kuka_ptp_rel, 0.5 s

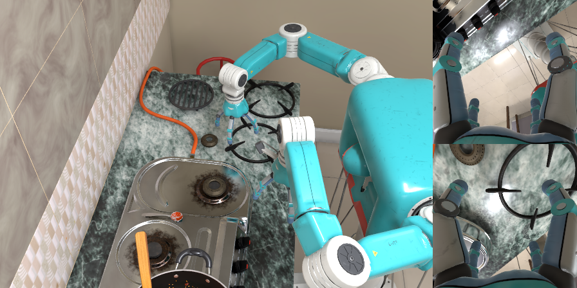R joints 55 69 -49 108 -93 95 72, 424 -332 126, -7 3 -100, -92 40 7, 122, tips 0 -68 123, 68 0 123, 0 68 123, -67 0 123. L joints 102 51 -60 113 -65 101 -2, 347 120 340, 0 -1 -100, 0 -100 1, 126, tips 0 73 123, 73 0 123, 0 -73 123, -73 0 123. Torso joints 458. Base. Camera 549 844 1299, -3 -68 -73, -100 6 -1

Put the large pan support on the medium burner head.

R: PTP_REL {A1 -12.04, A2 14.62, A3 2.64, A4 -1.23, A5 4.22, A6 -7.09, A7 -22.01}
R: GRIP(121.4)
